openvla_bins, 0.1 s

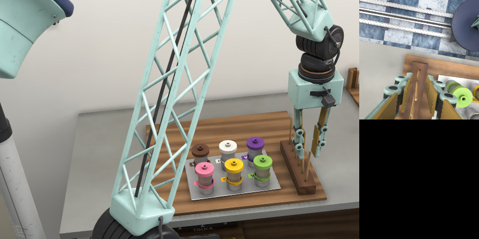R 361 81 1389, 7 82 57, -99 12 -6, 30. Base. Camera 1047, -7 -82 -57

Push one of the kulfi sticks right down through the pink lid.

128 131 130 129 129 127 0 128 128 128
